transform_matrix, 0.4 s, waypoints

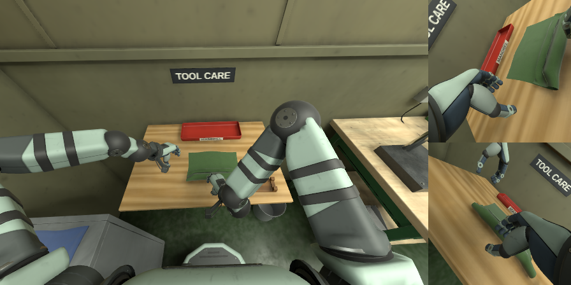R 385 8 37, 19 26 -95, 93 25 25, 34, tips 12 16 104, 18 63 105, 3 63 105, -10 63 102. L 488 169 92, 1 0 -100, -89 46 -1, 52, tips 13 -7 104, 18 -71 105, 3 -72 105, -11 -72 102. Base. Camera 132 2 627, 64 -2 -77, -3 -100 0
right matrix: -0.305 0.934 0.186 0.385 0.931 0.252 0.263 0.008 0.199 0.253 -0.947 0.037; gripper: 0.034; thumb: 0.012 0.016 0.104; index: 0.018 0.063 0.105; middle: 0.003 0.063 0.105; ring: -0.010 0.063 0.102
left matrix: -0.459 -0.889 0.007 0.488 -0.889 0.459 -0.003 0.169 0.000 -0.008 -1.000 0.092; gripper: 0.052; thumb: 0.013 -0.007 0.104; index: 0.018 -0.071 0.105; middle: 0.003 -0.072 0.105; ring: -0.011 -0.072 0.102
base: 0.000 0.000 0.000

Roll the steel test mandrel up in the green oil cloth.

right matrix: -0.304 0.934 0.186 0.385 0.931 0.251 0.263 0.006 0.199 0.253 -0.947 0.037; gripper: 0.035
left matrix: -0.457 -0.890 0.007 0.488 -0.890 0.457 -0.002 0.167 -0.002 -0.008 -1.000 0.092
